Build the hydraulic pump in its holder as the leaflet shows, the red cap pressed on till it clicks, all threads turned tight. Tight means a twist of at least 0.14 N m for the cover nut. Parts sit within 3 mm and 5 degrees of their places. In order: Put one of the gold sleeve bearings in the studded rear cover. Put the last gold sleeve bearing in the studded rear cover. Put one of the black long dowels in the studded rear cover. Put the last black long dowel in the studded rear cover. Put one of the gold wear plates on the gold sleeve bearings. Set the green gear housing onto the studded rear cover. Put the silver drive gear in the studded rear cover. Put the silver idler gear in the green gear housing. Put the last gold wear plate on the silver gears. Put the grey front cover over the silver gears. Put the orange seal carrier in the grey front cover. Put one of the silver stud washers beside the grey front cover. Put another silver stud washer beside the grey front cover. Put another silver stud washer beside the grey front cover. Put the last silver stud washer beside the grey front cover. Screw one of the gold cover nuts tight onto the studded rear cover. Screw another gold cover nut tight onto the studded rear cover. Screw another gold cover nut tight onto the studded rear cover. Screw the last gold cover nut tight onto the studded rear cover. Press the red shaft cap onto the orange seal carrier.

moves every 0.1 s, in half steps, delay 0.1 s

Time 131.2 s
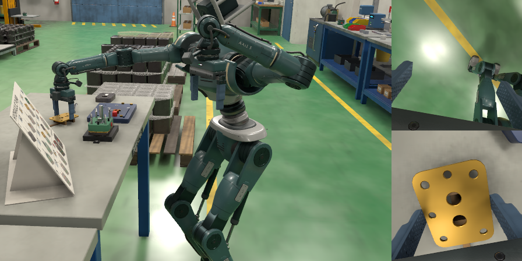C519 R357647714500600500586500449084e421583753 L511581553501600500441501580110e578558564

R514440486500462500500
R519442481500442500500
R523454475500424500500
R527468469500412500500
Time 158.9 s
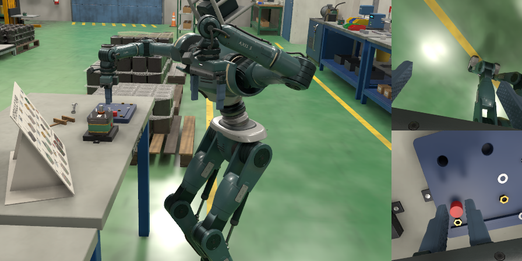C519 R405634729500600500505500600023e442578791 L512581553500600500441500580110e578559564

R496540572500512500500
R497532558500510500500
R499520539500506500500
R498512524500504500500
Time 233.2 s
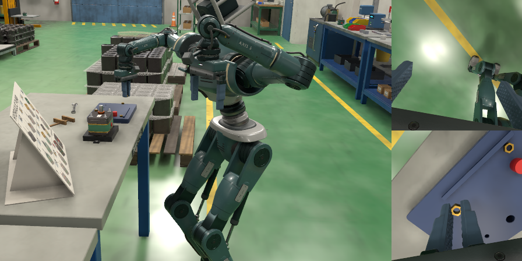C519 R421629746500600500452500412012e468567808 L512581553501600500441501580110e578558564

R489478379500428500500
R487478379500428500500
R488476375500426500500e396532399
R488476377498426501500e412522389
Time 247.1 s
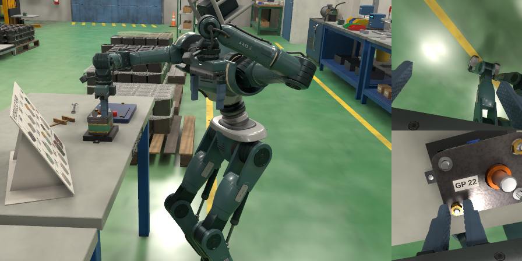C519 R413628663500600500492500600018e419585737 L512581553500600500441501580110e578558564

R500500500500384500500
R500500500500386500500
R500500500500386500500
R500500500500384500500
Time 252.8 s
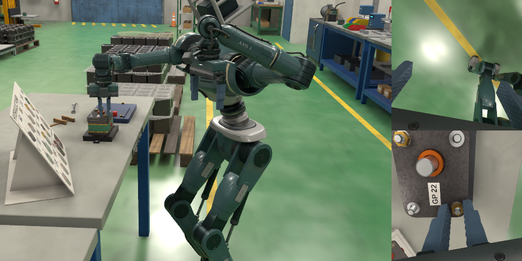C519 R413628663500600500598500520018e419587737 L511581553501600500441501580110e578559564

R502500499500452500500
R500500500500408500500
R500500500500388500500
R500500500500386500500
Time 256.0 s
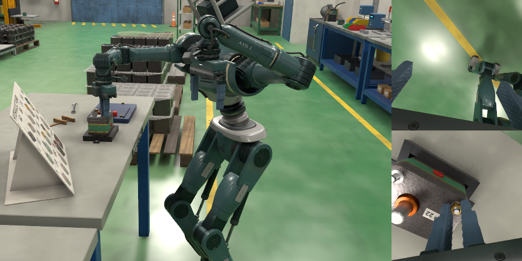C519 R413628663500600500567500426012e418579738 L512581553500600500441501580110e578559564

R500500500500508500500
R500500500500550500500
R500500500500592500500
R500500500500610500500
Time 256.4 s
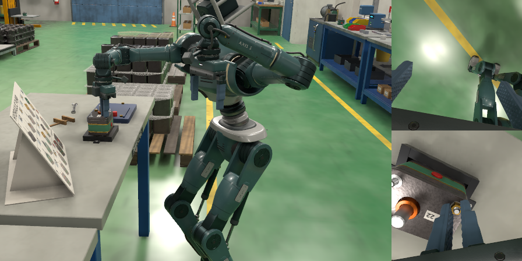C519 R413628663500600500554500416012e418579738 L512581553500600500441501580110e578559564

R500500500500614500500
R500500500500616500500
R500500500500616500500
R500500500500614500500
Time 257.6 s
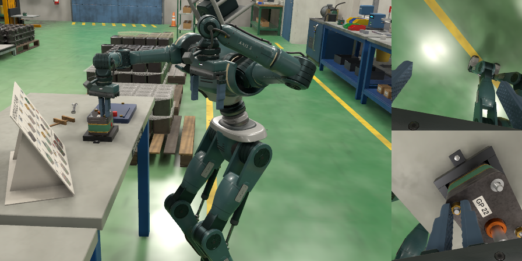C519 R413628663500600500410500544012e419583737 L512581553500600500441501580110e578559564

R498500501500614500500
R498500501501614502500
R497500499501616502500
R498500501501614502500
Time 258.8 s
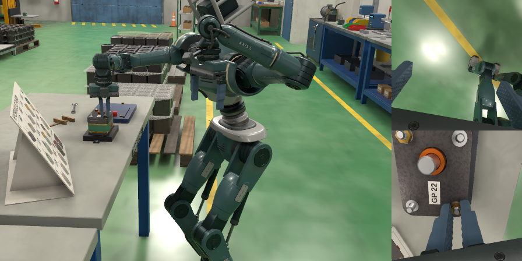C519 R413628663501600500597499522012e419587737 L512581553500600500441501580110e578559564

hold
R498500501500498500510
R498500501500498500506
R500500500
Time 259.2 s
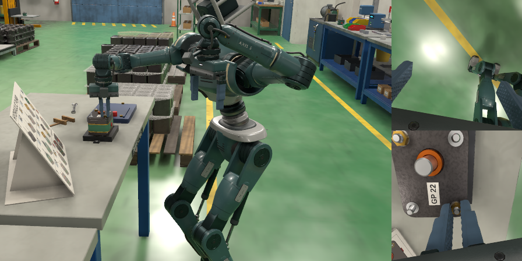C519 R413628663501600500598499520015e419587737 L512581553500600500441501580110e578559564

hold
R502500499500492500500
R500500500500452500500
R500500500500408500500
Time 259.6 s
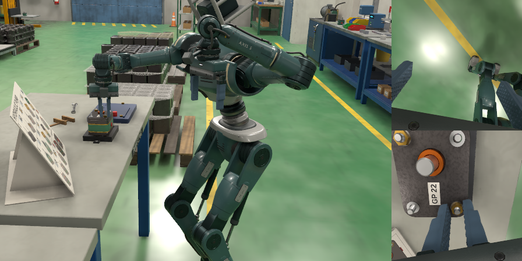C519 R413628663501600500597499523018e419587737 L512581553500600500441501580110e578559564

R500500500500388500500
R500500500500386500500
R500500500500386500500
R500500500500386500500
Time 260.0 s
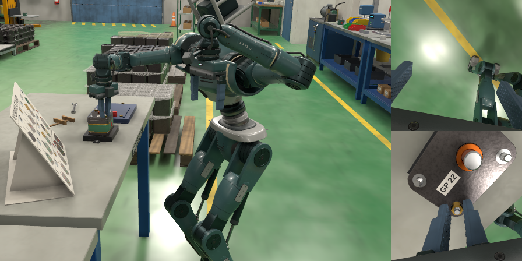C519 R413628663500600500554500584018e419586737 L512581553500600500441501580110e578559564

R500500500500384500500
R500500500500384500500
R500500500500386500500
R500500500500386500500
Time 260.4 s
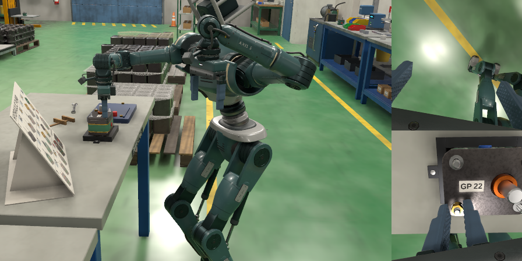C519 R413628663500600500470500595018e419584737 L512581553500600500441501580110e578559564

R500500500500386500500
R500500500500384500500
R500500500500384500500
R500500500500386500500
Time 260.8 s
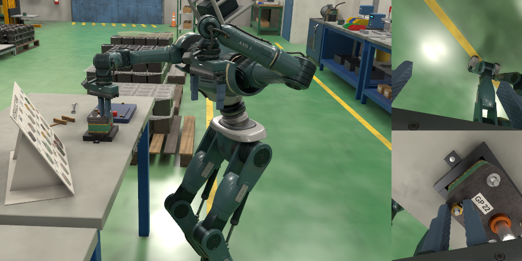C519 R413628663499600500408499539018e419583737 L512581553500600500441501580110e578559564

R500500500500384500500
R500500500500384500500
R500500500500386500500
R500500500502384499500
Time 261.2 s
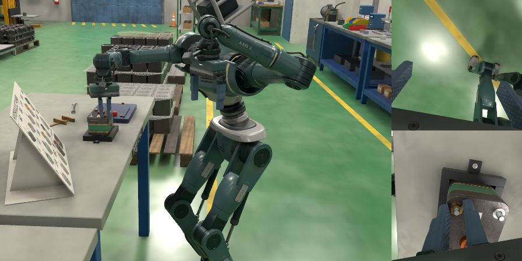C519 R413628663499600500411499454018e419582738 L512581553500600500441501580110e578559564

R500500500502386499500e499486503
R500500500500384500500
R500500500499384498500
R500500500500386500500
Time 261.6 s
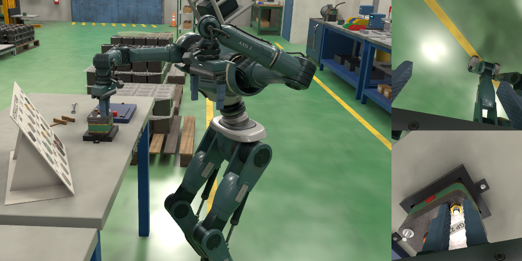C519 R413628663500600500478500402018e418580738 L512581553500600500441501580110e578559564

R500500500500386500500
R500500500500394500500
R500500500500434500500
hold
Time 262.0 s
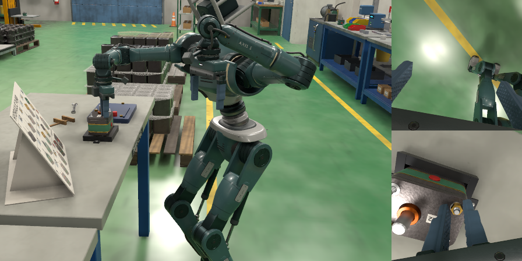C519 R413628663500600500558500419018e418579738 L512581553500600500441501580110e578559564

hold
hold
R500500500500500500482
hold
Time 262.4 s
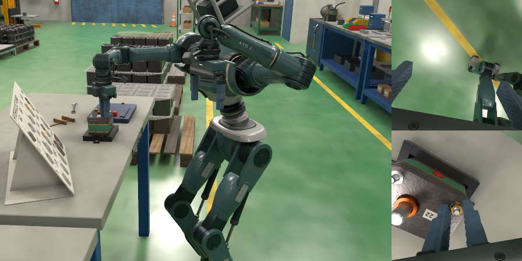C519 R413628663500600500566500425018e418579738 L512581553500600500441501580110e578559564

hold
hold
R500500500500524500500
R500500500500568500500
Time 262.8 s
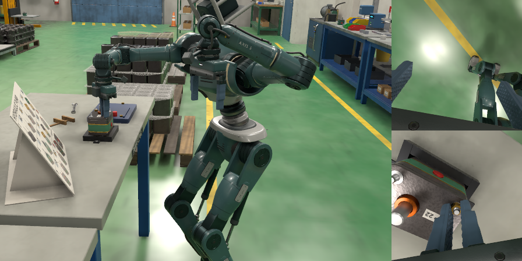C519 R413628663500600500565500424012e418579738 L512581553500600500441501580110e578559564

R500500500500600500500
R500500500500608500500
R500500500500608500500
R500500500500608500500
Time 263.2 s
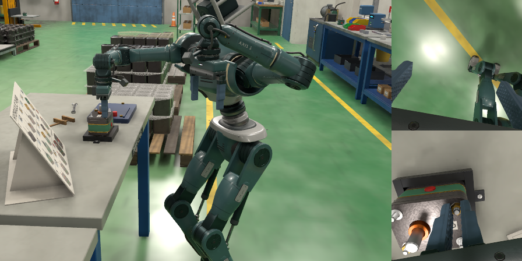C519 R413628663500600500498500400012e418580738 L512581553501600500441501580110e578559564

R500500500500608500500
R500500500500608500500
R500500500500608500500
R500500500500608500500
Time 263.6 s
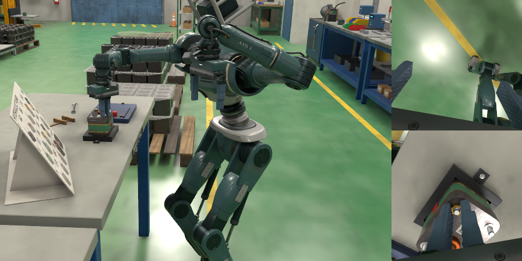C519 R413628663500600500426500433012e419581738 L512581553500600500441501580110e578559564

R500500500500608500500
R500500500500610500500
R500500500500610500500
R500500500500610500500
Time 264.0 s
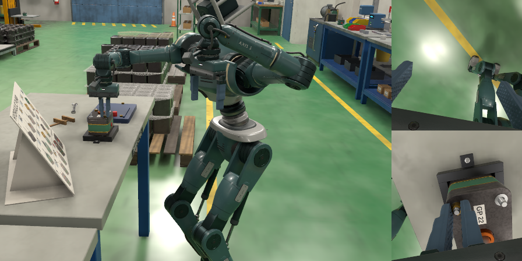C519 R413629663500600500400500509012e419582738 L512581553500600500441501580110e578559564

R500500500500610500500
R500500500500610500500
R500500500501608502500
R500500500501608502500e500498500
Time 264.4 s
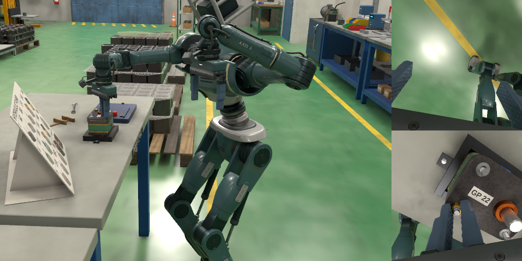C519 R413629663500600500439500579012e419584738 L512581553500600500441501580110e578559564

R498500501500610500500
R498500501500610500500
R498500501500586500500
R498500501500542500500
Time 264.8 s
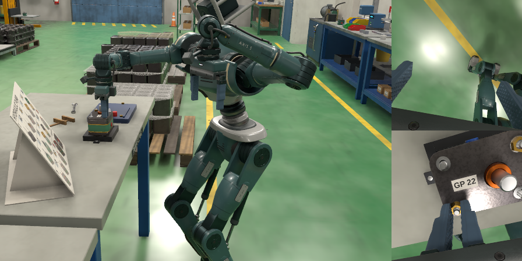C519 R413629663500600500513500599012e419584737 L512581553500600500441501580110e578558564

R500500500500514500500
hold
hold
R498500501500502500510
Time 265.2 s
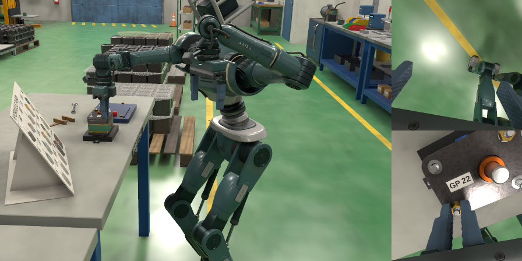C519 R413629663500600500523500597012e419585737 L512581553501600500441501580110e578558564

R498500501500502500506
hold
hold
hold
hold
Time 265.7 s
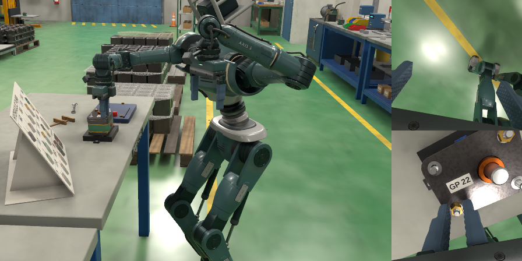C519 R413629663500600500524500597018e419585737 L512581553500600500441501580110e578558564

R502482499
R501464502
R501448515501492502500
R501440532502482499504e497452527
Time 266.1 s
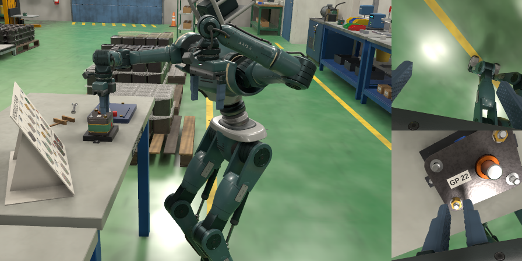C519 R413623664500600500523500597018e419583737 L512581553500600500441501580110e578558564

R500452553502468499500e500458549
R499474575500456500500e507482574
R500502596499444498500e515502592
R499520611499436498500e527508607
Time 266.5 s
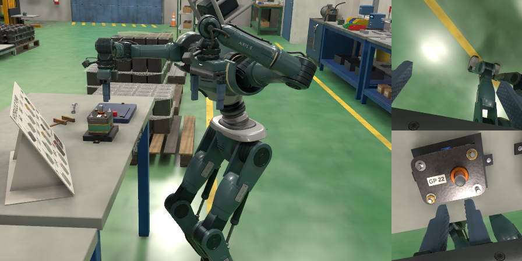C519 R413615677500600500495500600022e419576748 L512581553500600500441500580110e578558564

R498530615500432500500
R499534619500428500500
R499536619502428499500
R497534618500428500500
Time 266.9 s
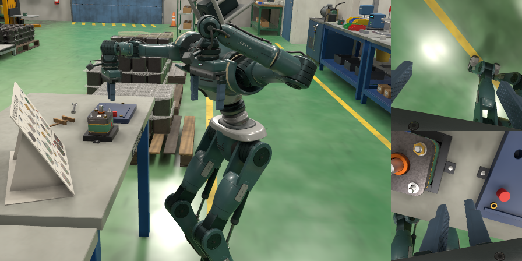C519 R413622703500600500446500584022e428578773 L512581553500600500441500580110e578558564

R498532620500428500500
R500532621500428500500
R499532617500428500500
R497534618500428500500e589480566
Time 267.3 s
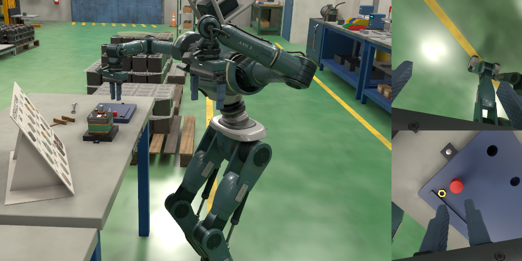C519 R413629729499600499410500544022e445575794 L512581553500600500441500580110e578558564

R498534620500428500500e586480557
R499532617500430500500
R497530611500432500500
R498530603500436500500
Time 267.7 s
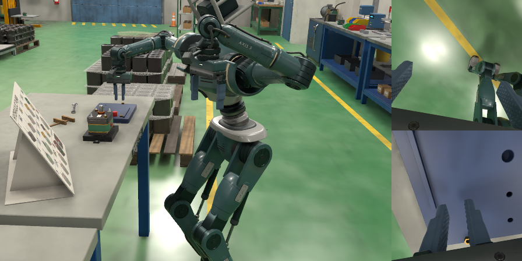C519 R412636756500600499400500492022e464570807 L512581553500600500441501580110e578558564

R498524585501446502500
R499518570501458502500
R499512545500472500500
R499508526500482500500
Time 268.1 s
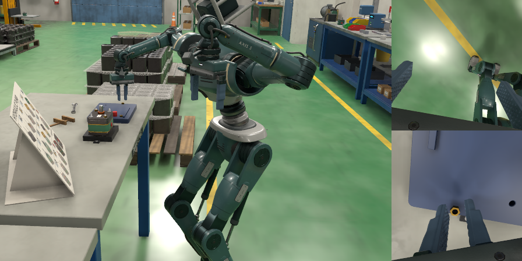C519 R412641773500600499410499457022e475566810 L512581553500600500441501580110e578559564

R500504511
R501500504502498499500
hold
hold
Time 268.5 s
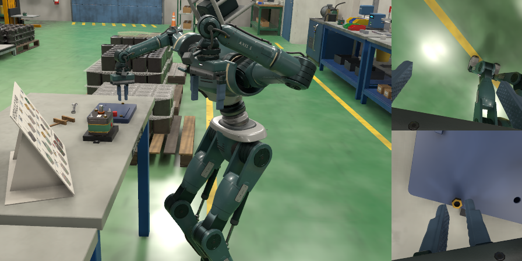C519 R412642776500600500412500452022e476565810 L512581553500600500441501580110e578559564

R499504498
R500510500
R498516501
R498520501
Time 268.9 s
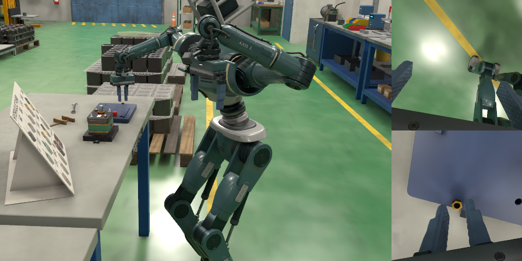C519 R412643776500600500412500452022e475565810 L512581553500600500441501580110e578559564

R500518500
R500512500
hold
hold
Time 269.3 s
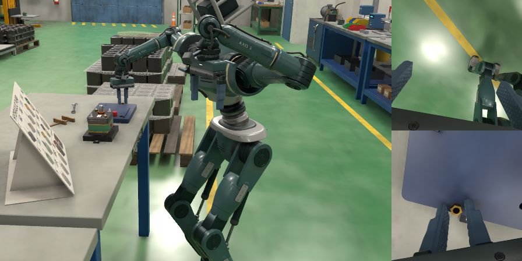C519 R412646776500600500412500452022e474566810 L512581553500600500441501580110e578559564

R500500500500500500478
hold
hold
hold
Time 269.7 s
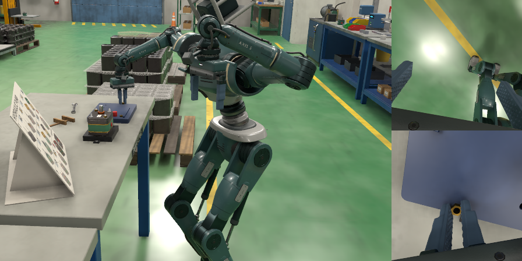C519 R412646776500600500412500452013e474566810 L512581553500600500441501580110e578559564

hold
hold
R501488491500494500500
R502474480500486500500
R501458461500474500500e493510498
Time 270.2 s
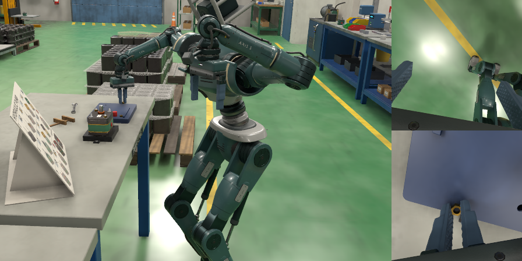C519 R412645774500600500414500449012e474566810 L511581553501600500441501580110e578559564

R500450441500462500500e484516497
R502452415500444500500
R503464395500432500500
R503472382500424500500
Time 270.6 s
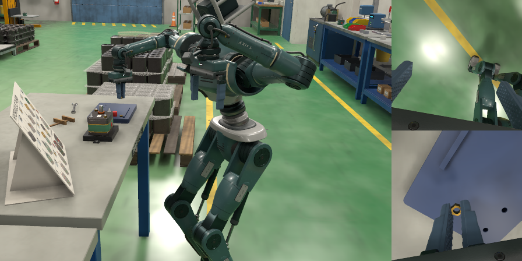C519 R412635759500600500437500423012e470568809 L512581553500600500441501580110e578558564

R502476380500420500500
R502476380500420500500
R504476378500420500500
R501478377500420500500
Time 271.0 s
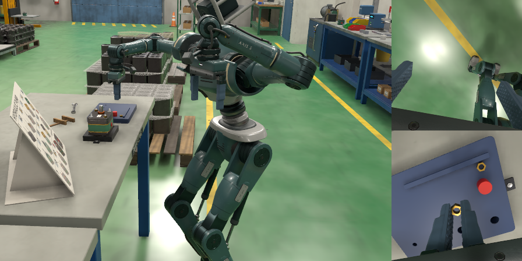C519 R413629732500600500492500400012e452574800 L512581553501600500441501580110e578558564

R501478377500418500500
R502476379497420499500e421510403
R502476379497422499500e431500399
R503482389500428500500
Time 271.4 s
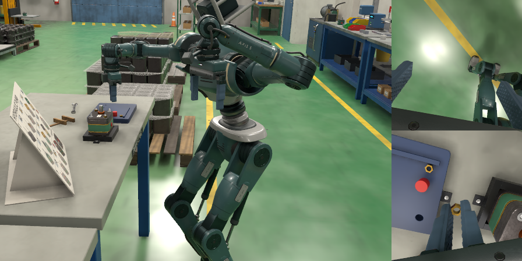C519 R413624705501600500551500414012e432579780 L511581553501600500441501580110e578558564

R504488403501436502500
R502494427498452501500
R499498449498466501500
R498504471498480501500
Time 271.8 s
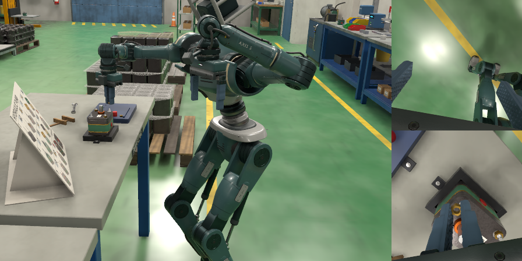C519 R414622685501600500583500444012e422579760 L512581553501600500441501580110e578558564

R500508487500492500500
R501508497
hold
hold
